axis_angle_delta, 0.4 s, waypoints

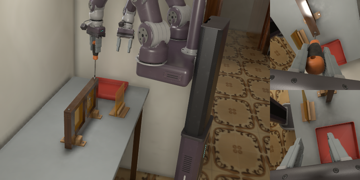R 390 -271 312, -8 42 -90, 98 19 0, 54. L 441 -30 376, 0 0 -100, 92 -40 0, 33. Base. Camera -326 1354 928, 32 -84 -44, -92 -39 8

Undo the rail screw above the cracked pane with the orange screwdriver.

right position: 0.0 0.0 0.0
left position: 0.0 0.0 -0.4; rotation: -0.01 0.00 -1.00 29.4; gripper: 0.0
base: 0.0 0.0 0.0
